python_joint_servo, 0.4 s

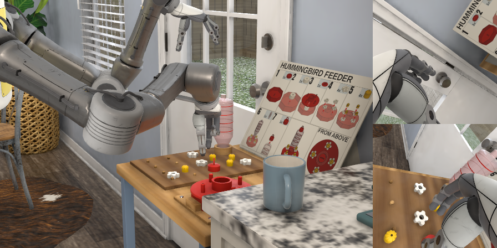R joints 48 47 -49 107 72 -62 -8, 633 -118 71, -1 0 -100, 39 92 0, 50, tips 13 17 134, 26 84 135, 7 83 135, -11 44 71. L joints 54 1 -1 105 -16 -111 -2, 699 213 312, 18 27 -95, -98 3 -18, 104, tips 9 10 133, 25 -112 135, 6 -113 135, -11 -113 131. Torso joints 724. Base. Camera 273 -1521 508, 21 95 -25, 98 -22 -1
right.servo_j([0.843, 0.819, -0.855, 1.873, 1.264, -1.089, -0.136])
right.gripper.move(0.050)
right.move_thumb(0.013, 0.017, 0.134)
right.move_index(0.026, 0.084, 0.135)
right.move_middle(0.007, 0.083, 0.135)
right.move_ring(-0.011, 0.044, 0.071)
left.servo_j([0.947, 0.024, -0.013, 1.837, -0.286, -1.943, -0.027])
left.gripper.move(0.104)
left.move_thumb(0.009, 0.010, 0.133)
left.move_index(0.025, -0.112, 0.135)
left.move_middle(0.006, -0.113, 0.135)
left.move_ring(-0.011, -0.113, 0.131)
torso.move(0.724)
base.move(0.000, 0.000, 0.000)

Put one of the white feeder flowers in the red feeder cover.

right.servo_j([0.840, 0.745, -0.897, 1.820, 1.215, -1.062, -0.155])
right.move_index(0.026, 0.083, 0.135)
left.servo_j([0.947, 0.024, -0.013, 1.838, -0.286, -1.944, -0.027])
